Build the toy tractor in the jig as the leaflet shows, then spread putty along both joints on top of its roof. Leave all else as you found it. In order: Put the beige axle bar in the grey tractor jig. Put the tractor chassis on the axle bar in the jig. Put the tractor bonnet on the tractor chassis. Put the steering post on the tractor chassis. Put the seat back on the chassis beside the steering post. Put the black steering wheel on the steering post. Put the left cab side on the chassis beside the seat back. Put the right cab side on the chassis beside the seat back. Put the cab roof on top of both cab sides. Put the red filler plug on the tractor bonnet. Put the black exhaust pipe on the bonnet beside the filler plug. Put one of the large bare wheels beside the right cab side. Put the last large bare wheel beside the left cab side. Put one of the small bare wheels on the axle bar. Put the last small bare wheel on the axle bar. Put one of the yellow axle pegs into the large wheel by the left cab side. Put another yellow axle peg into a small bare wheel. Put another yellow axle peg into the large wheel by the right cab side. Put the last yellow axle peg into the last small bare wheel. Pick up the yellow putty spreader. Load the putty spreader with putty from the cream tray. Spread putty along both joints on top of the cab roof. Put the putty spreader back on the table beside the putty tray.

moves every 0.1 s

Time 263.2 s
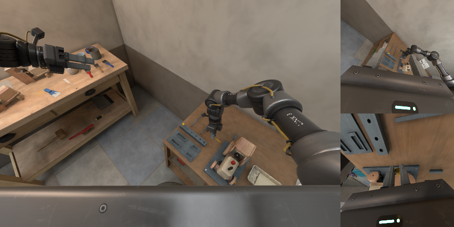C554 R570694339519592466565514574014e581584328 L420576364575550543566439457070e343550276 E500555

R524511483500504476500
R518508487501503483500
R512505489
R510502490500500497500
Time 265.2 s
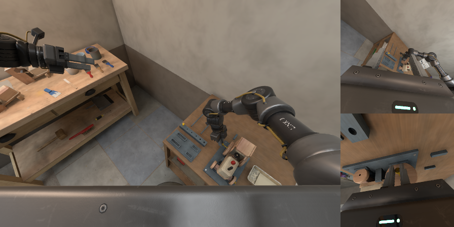C554 R581698330537586465569500572014e579590326 L420576364575550543566439457070e343550276 E500555

R504500496
R505500495
R505500495
R505500495
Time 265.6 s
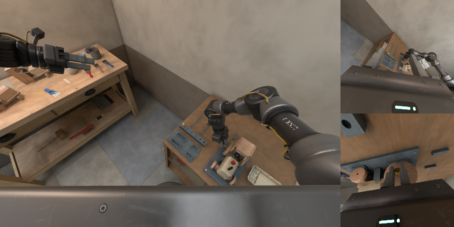C554 R582698328537586465569500572014e581590326 L420576364575550543566439457070e343550276 E500555

R504500496
R504500495
R505500495
R505500495
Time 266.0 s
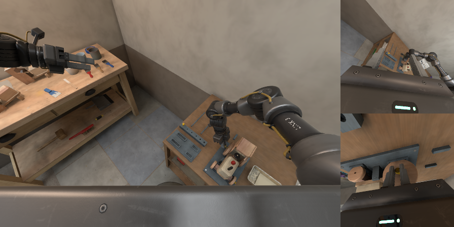C554 R584698327537586466569500573014e584589325 L420576364575550543566438457070e343550276 E500555

R505500494
R505500494
R499500500
hold
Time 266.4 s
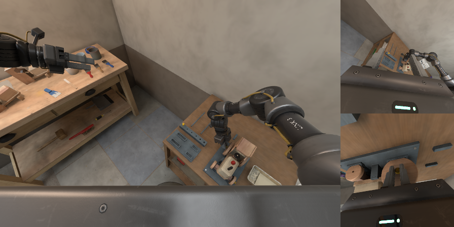C554 R585698326537586465569500572014e585589325 L420575364575550543566439457070e343550276 E500555

hold
hold
hold
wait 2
R501501498
